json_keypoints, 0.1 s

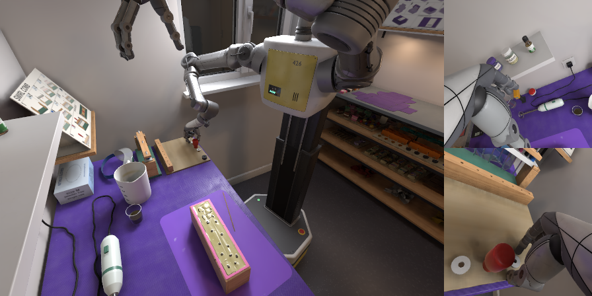R 355 -401 26, -4 -4 -100, 67 -74 0, 17, tips 15 27 134, 17 74 135, 7 47 80, -11 44 71. L 675 -6 606, 0 0 -100, -100 0 0, 104, tips 9 10 133, 25 -112 135, 6 -113 135, -11 -113 131. Base. Camera 893 461 687, -54 -61 -58, -74 67 -1
{"right": {"points": [359.5, -396.2, 145.5, 342.4, -386.8, 25.7, 367.4, -414.5, 25.7], "thumb": [14.6, 26.8, 134.3], "index": [16.7, 73.9, 134.9], "middle": [6.8, 46.8, 80.4], "ring": [-10.9, 43.5, 71.4]}, "left": {"points": [675.5, -6.5, 725.9, 613.4, -6.2, 606.0, 737.1, -6.2, 605.7], "thumb": [8.8, 9.9, 133.1], "index": [24.9, -112.5, 134.8], "middle": [6.5, -112.6, 135.3], "ring": [-11.3, -113.2, 131.3]}, "base": [0.0, 0.0, 0.000]}

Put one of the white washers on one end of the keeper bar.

{"right": {"points": [359.1, -396.5, 145.7, 343.0, -388.0, 25.8, 366.1, -413.8, 25.9], "thumb": [15.6, 30.8, 134.3], "index": [16.6, 74.2, 134.9], "middle": [6.7, 46.7, 80.7], "ring": [-11.1, 43.5, 71.5]}, "left": {"points": [675.2, -6.3, 726.0, 613.2, -6.1, 606.1, 736.9, -6.1, 605.9]}, "base": [0.0, -0.1, 0.000]}
